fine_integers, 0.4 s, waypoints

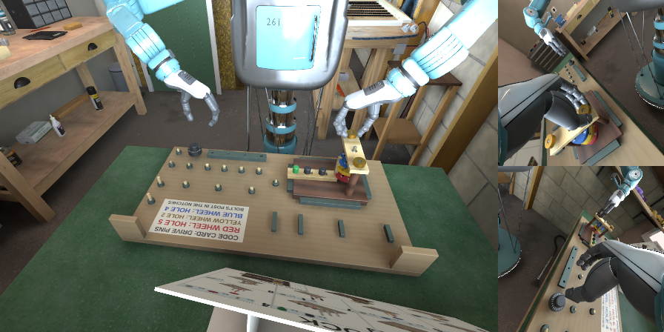R 436 -222 940, 0 0 -100, 18 98 0, 52, tips 15 13 124, 24 80 125, 7 80 125. L 475 184 947, 0 -1 -100, 4 100 -1, 18, tips 15 -31 124, 24 -63 125, 6 -65 125. Base. Camera 1029 8 1306, -74 -12 -66, -14 99 -3
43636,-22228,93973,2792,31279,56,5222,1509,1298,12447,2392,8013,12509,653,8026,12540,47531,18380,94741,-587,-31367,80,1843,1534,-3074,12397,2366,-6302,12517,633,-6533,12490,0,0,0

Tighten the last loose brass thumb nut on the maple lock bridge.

43649,-22239,93967,2792,31278,54,5234,1527,1214,12443,2390,8033,12510,650,8032,12536,47550,18396,94747,-586,-31372,83,179,1743,-5517,11467,2200,-5138,12083,568,-5317,11974,18,0,0
